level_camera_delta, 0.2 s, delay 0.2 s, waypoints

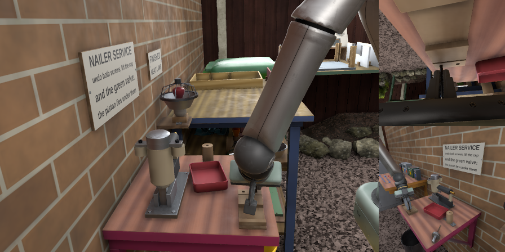R 144 400 689, 16 70 69, -97 0 22, 4. Camera 441, -2 32 95, 100 6 0

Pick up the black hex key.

R500503500500500501496
